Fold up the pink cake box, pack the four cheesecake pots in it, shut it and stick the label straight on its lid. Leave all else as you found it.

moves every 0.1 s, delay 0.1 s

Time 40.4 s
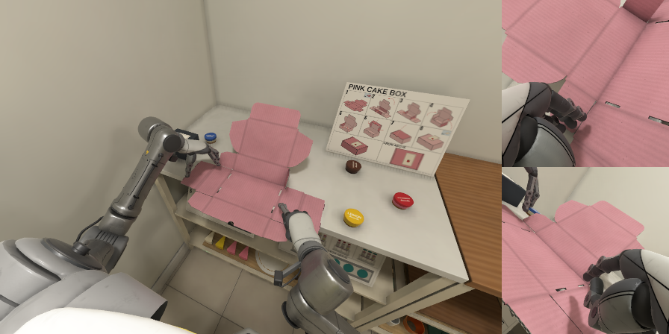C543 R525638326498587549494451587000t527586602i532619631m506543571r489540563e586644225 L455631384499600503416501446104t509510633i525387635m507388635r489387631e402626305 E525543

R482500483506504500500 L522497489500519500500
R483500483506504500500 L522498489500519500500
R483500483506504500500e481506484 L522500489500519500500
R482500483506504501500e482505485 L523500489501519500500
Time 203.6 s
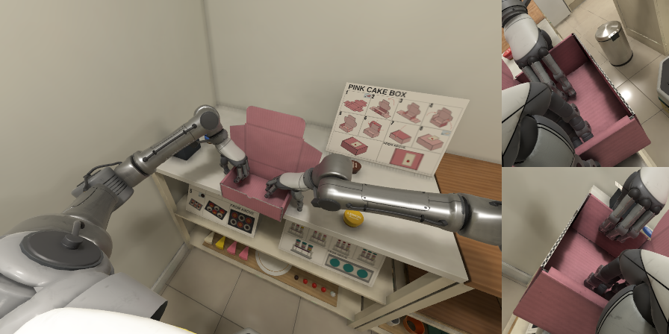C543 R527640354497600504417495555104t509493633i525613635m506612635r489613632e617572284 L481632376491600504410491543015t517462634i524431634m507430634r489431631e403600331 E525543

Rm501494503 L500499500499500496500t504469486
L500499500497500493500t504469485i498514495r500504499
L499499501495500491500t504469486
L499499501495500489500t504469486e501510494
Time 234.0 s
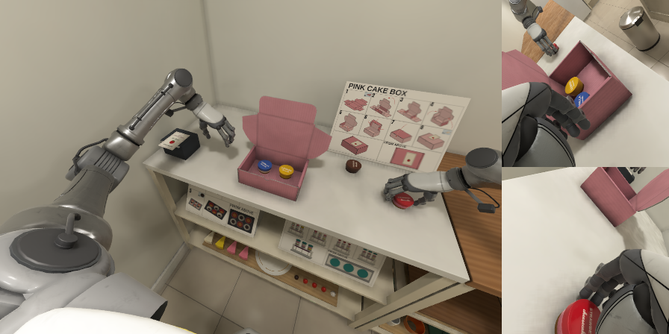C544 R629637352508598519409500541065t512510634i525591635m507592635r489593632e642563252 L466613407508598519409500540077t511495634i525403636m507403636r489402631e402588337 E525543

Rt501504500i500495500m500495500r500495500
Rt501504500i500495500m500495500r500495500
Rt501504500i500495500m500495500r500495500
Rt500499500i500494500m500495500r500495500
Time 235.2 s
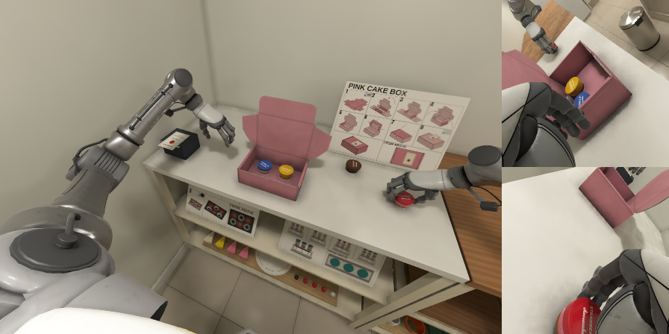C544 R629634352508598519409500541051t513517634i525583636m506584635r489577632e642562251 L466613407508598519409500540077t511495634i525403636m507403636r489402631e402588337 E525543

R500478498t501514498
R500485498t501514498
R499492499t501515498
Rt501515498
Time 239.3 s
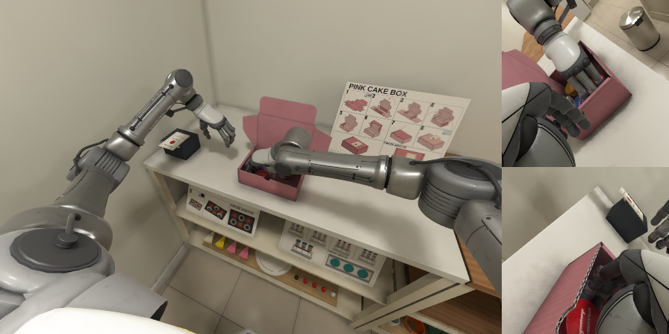C544 R508634380508598519409500540057t513514634i525586636m507587636r489580632e589563301 L466613407508598519409500540077t511495634i525403636m507403636r489402631e403588337 E525543

R507458492t500497500i500504500m500503500r500508500
R515461488r500508500
R529472484t499495500i500505500m500505500r500510500e527482489
R542485480t500499500i500501500m500501500r500504500e536487483
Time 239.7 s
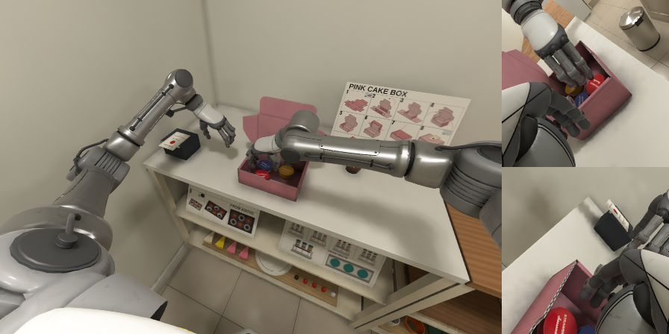C544 R513618377508598520409500540065t512510634i525591636m507591636r489590632e599554298 L466614407508598519409500540077t511495634i525403636m507403636r489402631e403588337 E525543

R550494478t500497500i499503500m500504500r500504499e540492478
R553498478m500502500e540495475
R553496479t499496500i500505500m500505500r500505500
R553499479499501500500
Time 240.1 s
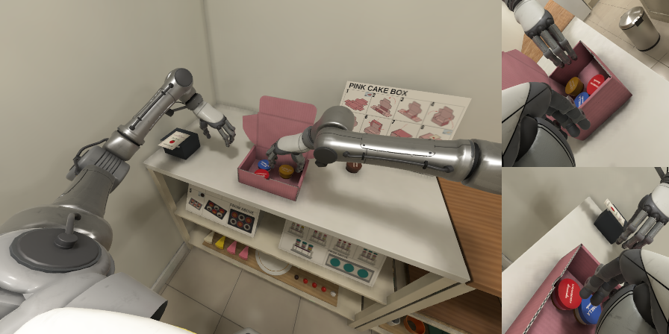C544 R533614369508598520409499540072t511507634i525595636m507595636r489595631e616550287 L466612407508598519409500540077t511495634i525403636m507403636r489402631e402588337 E525543

R554498483499502500500r500502500
R556500487499503500500
R556500493499505499500e523495475
R556500498499506499500e518494478
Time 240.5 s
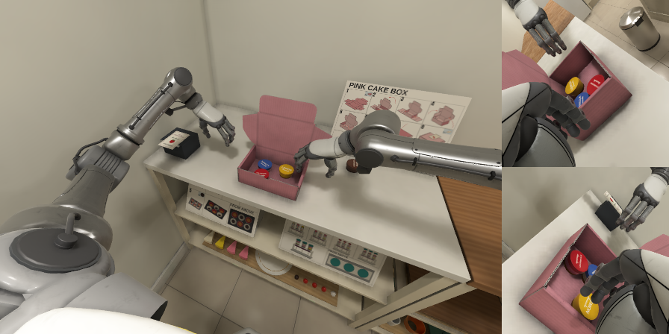C544 R556614363509598519410499544077t511504634i525598636m507598636r489598631e629548274 L466612407508598519409500540077t511495634i525403636m507403636r489402631e402587337 E525543

R554500506499506500500
R550502513499506500500
R546502524500505499500
R542502533500504499500
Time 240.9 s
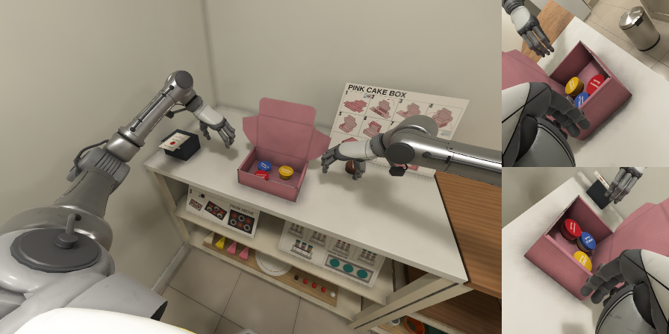C543 R578616367510598518414500551078t511504634i525598636m507598636r489598631e632550270 L466614407508598519409500540077t511495634i525403636m507403636r489402631e402588337 E525543

R540503537500504500500
R538503538501505500500
R534506540501506499500e472512531
R528508540501507499500e465511536
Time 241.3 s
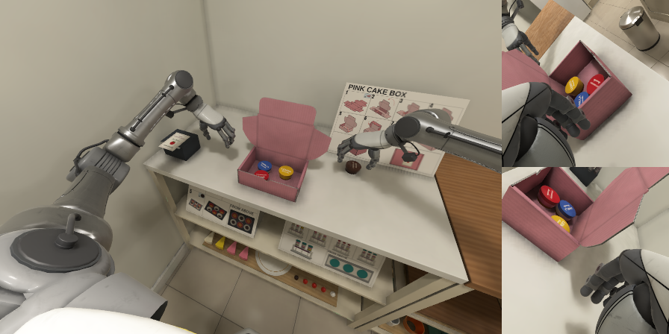C544 R593618381511598517417499556078t511504634i525598636m507598636r489598631e628554276 L466614407508598519409500540077t511495634i525403636m507403636r489402631e402588337 E525543

R519507534501506499500
R511505523501505499500
R505503511
hold
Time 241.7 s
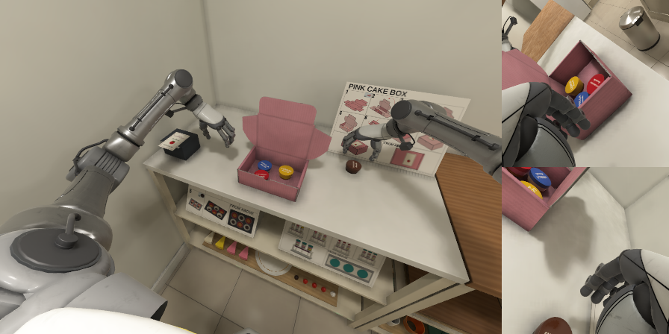C544 R602621396512598515422499563078t511504634i525598636m507598636r489598631e614558288 L466614407508598519409500540077t511495634i525403636m507403636r489402631e402588336 E525543

hold
hold
hold
hold
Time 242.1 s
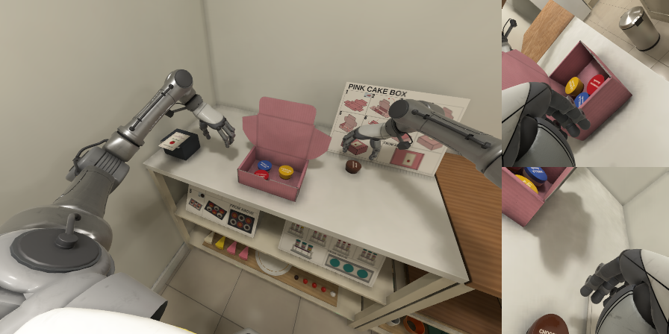C544 R602621397513598516422500563078t511504634i525598636m507598636r489598631e614558288 L466613407508598519409500540077t511495634i525403636m507403636r489402631e402588337 E525543

R500506497t500503500i500499500m500497500r500497500
R500514496t501504500i500497500m500495500r500495500
R501523496
R501528497t500502500i500498500
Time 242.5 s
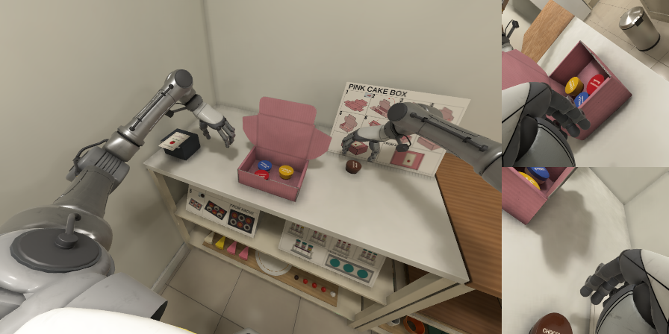C544 R602625396513598516422500563072t511507634i525596636m507594636r489594631e614562288 L466613407508598519409500540077t511495634i525403636m507403636r489402631e402588337 E525543

R500527497i500502500
R500523497t500505500i500499500m500498500
R499514497t500501500i500501500m500499500
R500508497i500497500
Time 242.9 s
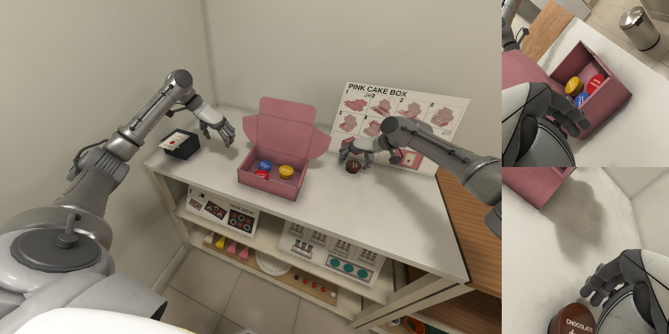C544 R602636396513598516422500563067t512511634i525595636m507592636r489593631e611568289 L466614407508598519409500540077t511495634i525403636m507403636r489402631e402588337 E525543

Rm500501500
hold
hold
Rt500503500m500496500r500496500
Rt501504500i500497500m500495500r500495500
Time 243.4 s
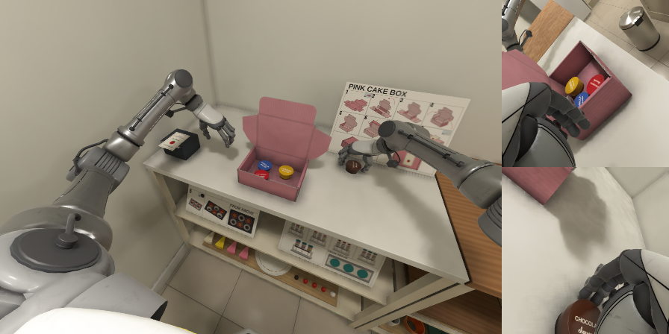C544 R603638396513598516422500563067t512510634i525593636m507593636r489593631e611568289 L466614407508598519409500540077t511495634i525403636m507403636r489402631e402588337 E525543

Rt501504500m500495500r500495500
Rt501504500i500497500m500495500r500495500
Rt501504500i500496500m500495500r500495500
Rt501504500m500494500r500495500
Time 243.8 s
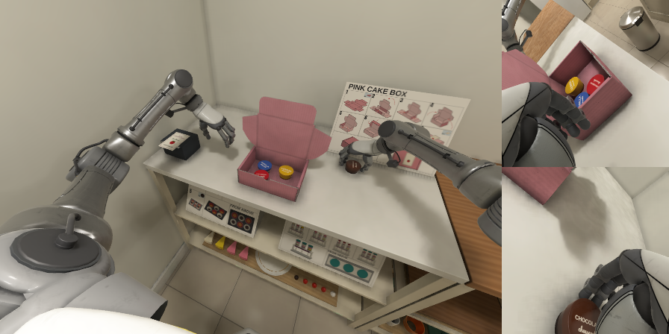C544 R603638396513598516422500563057t513514634i525589636m507586636r489586631e611568289 L466614407508598519409500540077t511495634i525403636m507403636r489402631e402588337 E525543

Rt500499500i500496500m500499500r500495500
Ri500495500r500495500
Ri500494499r500495500
Ri500494499r500495500
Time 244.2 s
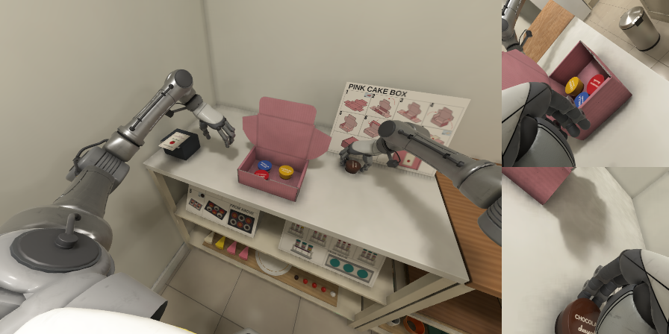C544 R603638396513598516422500563055t513514634i525584636m506585636r489580631e611568289 L466614407508598519409500540077t511495634i525403636m507403636r489402631e402588337 E525543

Rt500502500i500499500m500499500r500498500
Rt501509499i500497500m500497499
Rt501515499i499494499m500496499
Rt501516498i499491498m500495498
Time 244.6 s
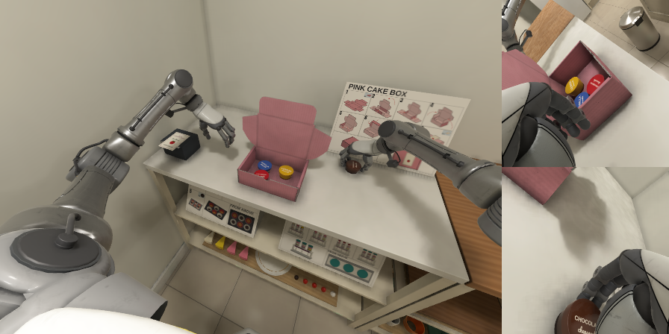C544 R603638396513598516422500563053t513514634i525582636m506584636r489577631e611568289 L466614407508598519409500540077t511495634i525403636m507403636r489402631e402588337 E525543

R500496498t501514499m500495499
R500492498t501515498i499490499m500494499r500499500e496494504
R500484497t501515498
R500477497t501515498
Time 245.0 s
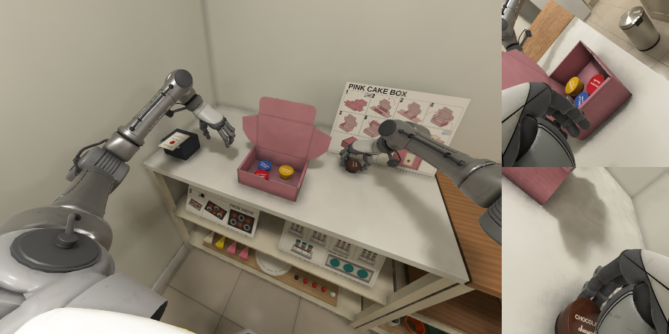C544 R602636396513598516422500563051t513516634i525582635m507583635r489576631e612565289 L466613407508598519409500540077t511495634i525403636m507403636r489402631e402588337 E525543

R500476497t501515498
R499481498t501515498
R500488498t501515498
Rt501515498
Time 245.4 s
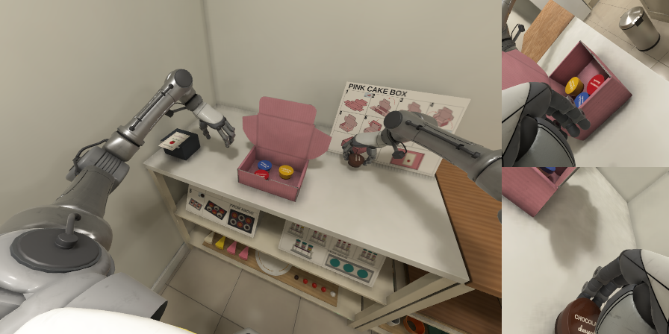C544 R602628396513598516422500563051t513516634i525582636m507583635r489576631e614561288 L466613407508598519409500540077t511495634i525403636m507403636r489402631e402588337 E525543

Rt500515498
Rt500515498
Rt500515498
Rt500515498
Rt500515498
R500498497t500515498
Rt500515498
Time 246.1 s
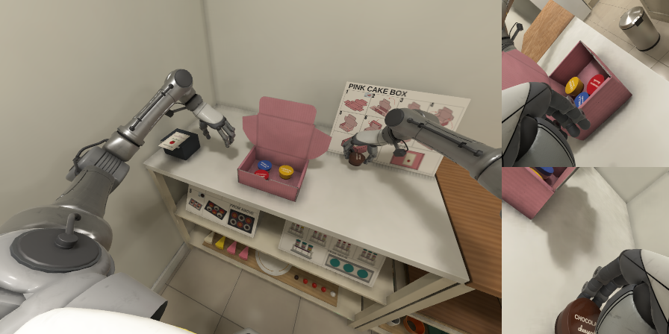C544 R602627396513598516422500563051t513516634i525582636m507583635r489576631e614561288 L466613407508598519409500540077t511495634i525403636m507403636r489402631e402588337 E525543

Rt500515498
Rt500515498
Rt500515498
R500497497t500515498
R500490496t500515498
R499482494t500515498
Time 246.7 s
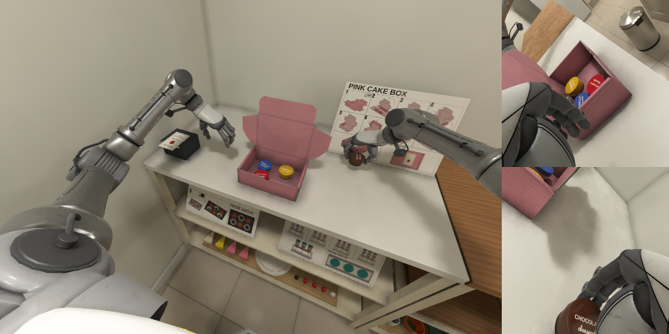C544 R602627395513598516422500563051t513516634i525582636m507583635r489576631e615560287 L466613407508598519409500540077t511495634i525403636m507403636r489402631e402588337 E525543

R494477484500498500500t500515498
R487477472500495500500t500515498e523485481
R479483462500494500500t500515498e527484475
R472490458500494500500t500515498e524488476
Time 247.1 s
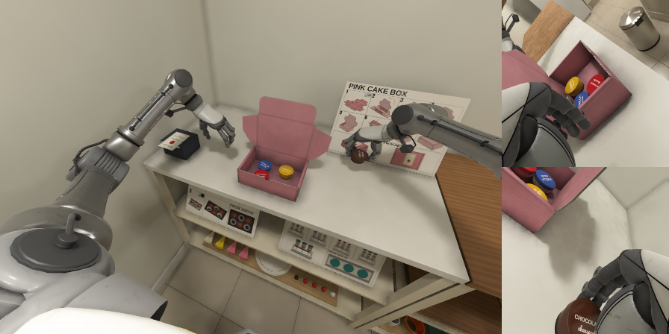C544 R599619390513598517420500560051t513516634i525582636m507583635r489576631e622556281 L466613407508598519409500540077t511495634i525403636m507403636r489402631e402588337 E525543

R466494458499495501500t500515498e519489479
R462495460499495501500t500515498
R460496462499496501500t500515498
R458497465499496501500t500515498
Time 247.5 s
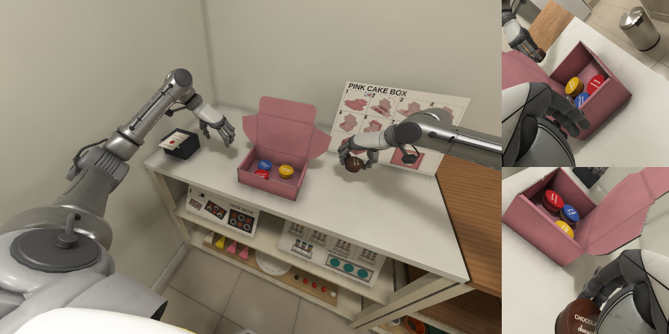C544 R584615372512598518416500553050t513516634i525582636m507583635r489576631e632548270 L466613407508598519409500540077t511495634i525403636m507403636r489402631e402588337 E525543

R455497474500495501500t500515498
R452498484500494500500t500515498
R448498493499494501500t500515498e482500523
R446497499499494501500t499515498e478499526
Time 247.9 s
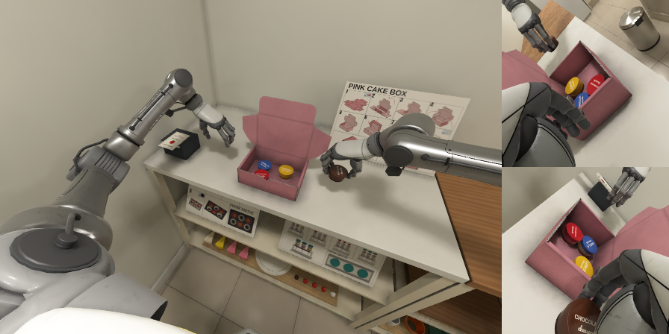C543 R564614363511598519412500547050t513516634i525582636m507583635r489576631e630548274 L466613407508598519409500540077t511495634i525403636m507403636r489402631e402588337 E525543

R447498504500495501500t499515498
R448500507500496500500t499515498
R450499512t499515498
R453506514t499515498
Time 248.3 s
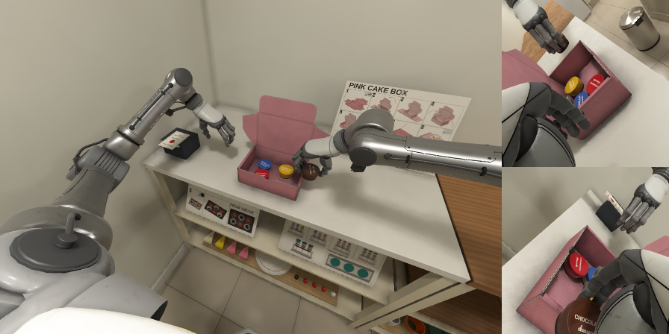C544 R541613366509598518409501541050t513516634i525582636m507583635r489576631e618548286 L466612407508598519409500540077t511495634i525403636m507403636r489402631e402588337 E525543

R463518514t499515498
R474529512t499515498e474522517
R487537507t499515498e482525510
R495539503t499512499i499493499m500496500e488526505
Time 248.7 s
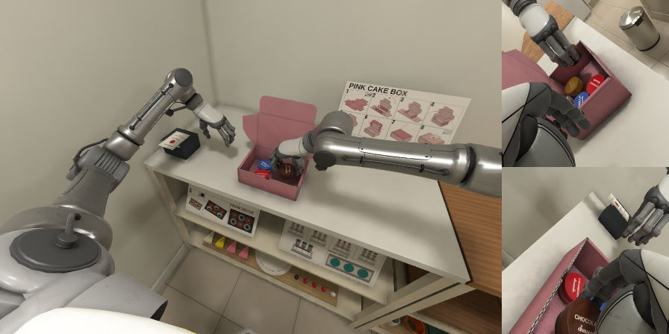C544 R528621371509598518409501541050t513516634i525582636m507583635r489576631e609554292 L466613407508598519409500540077t511495634i525403636m507403636r489402631e403588337 E525543

R500534500t500504500i500497500m500499500
R501523500t500499500i500501500m500500499
R502512499m500501500r500501500
R501505498i500501500r500502500
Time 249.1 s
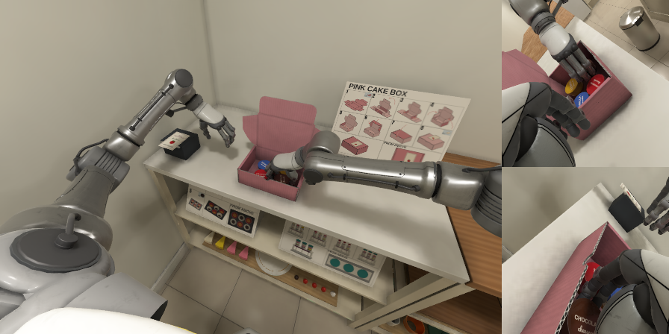C544 R526636373509598518409500541053t513514634i525583636m506584635r489576631e605564293 L466613407508598519409500540077t511495634i525403636m507403636r489402631e402588337 E525543

R500500498t500499500i500501500m500501500r500502500
R500496498i500502500m500502500r500502500
R501485498t499495500i500506500m500506500r500506500
R501474497t500499500i500503500m500503500r500505500
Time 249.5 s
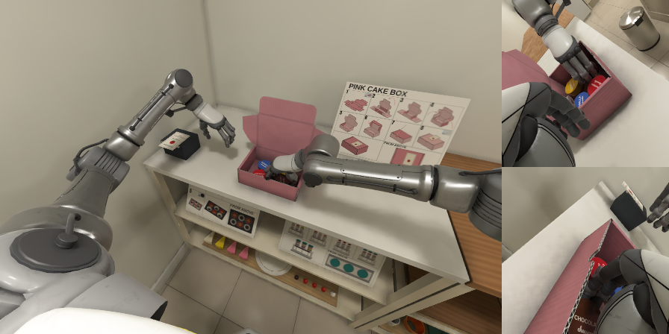C544 R526636373509598519409500541056t512513634i525584636m506585636r489578631e605564293 L466613407508598519409500540077t511495634i525403636m507403636r489402631e402588337 E525543

R502463494t500498500i500504500m500504500r500508500
R506458491r500508500
R518463488t499496500i500506500m500505500r500510500
R531474485t500499500i500502500m500501500r500505500e524479484 Le504500502
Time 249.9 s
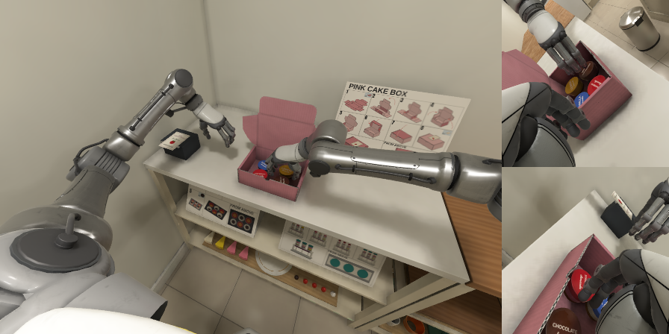C544 R528620370509598519409500541064t512510634i525590636m507591636r489589631e611554291 L466613407508598519409500540077t511495634i525403636m507403636r489402631e403588337 E525543

R543485483t499496500i500504500m500503500r500505500e529485478
R550492482t499495500i500505500m500505500r500506500e532491473
R553496484t499496500r500505500e530494472 Le503500502
R554496487e526493473 Le503500502
